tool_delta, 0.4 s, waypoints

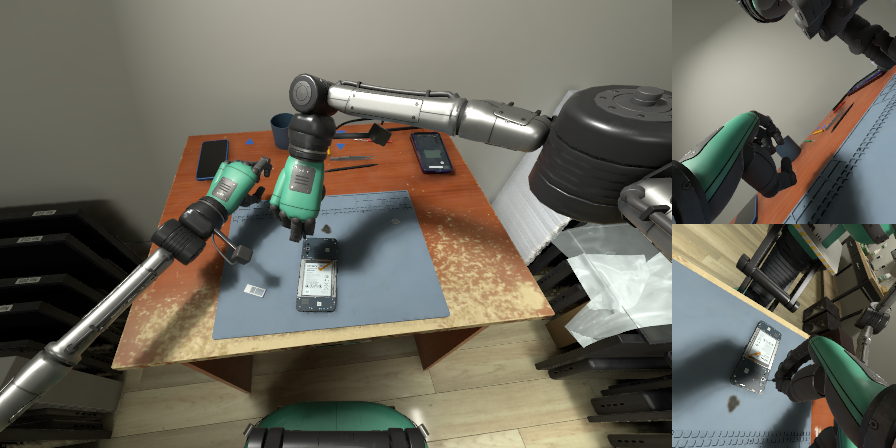R -53 414 305, -11 99 13, -18 11 -98, 0, tips 12 38 124, 21 48 122, 4 55 123, -9 33 67, -19 34 62. L -154 433 444, 26 63 73, -38 76 -52, 10, tips 17 -29 107, 18 -65 108, 6 -43 74, -10 -40 66, -21 -40 60. Base. Head 0 44. Camera 1258, 0 80 60, 100 0 0

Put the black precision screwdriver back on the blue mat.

R499479504500500497501t499508497i500499500m501494497r500500500l501500500 L500500499500500500499t500500500i500501500m500500500r500500499l500500500 B500500500 E500500
